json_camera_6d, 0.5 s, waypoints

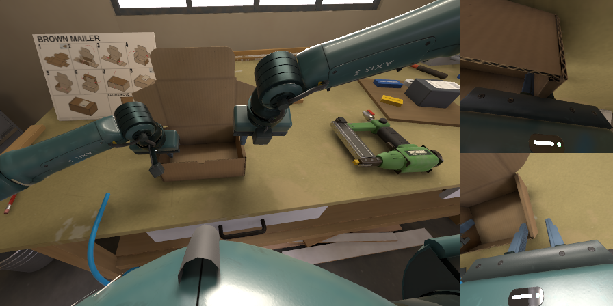R 57 -33 450, -6 34 94, 100 -1 6, 37. L -194 3 544, -4 31 95, -100 5 -6, 9. Base. Head -7 46. Camera 416, 0 -70 -72
{"right": {"position": [0.057, -0.033, 0.450], "rotation": [-0.027, -0.942, 0.335, 0.998, -0.005, 0.064], "gripper": 0.037}, "left": {"position": [-0.194, 0.003, 0.544], "rotation": [0.067, 0.949, -0.309, -0.997, 0.050, -0.061], "gripper": 0.009}, "base": [0.000, 0.000, 0.000], "head": [-0.120, 0.797]}

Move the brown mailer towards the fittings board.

{"right": {"position": [0.218, 0.006, 0.382], "rotation": [0.445, -0.779, 0.442, 0.894, 0.417, -0.165], "gripper": 0.059}, "left": {"position": [-0.185, -0.022, 0.547], "rotation": [0.065, 0.950, -0.306, -0.997, 0.048, -0.061], "gripper": 0.000}, "base": [0.000, 0.000, 0.000], "head": [-0.119, 0.797]}
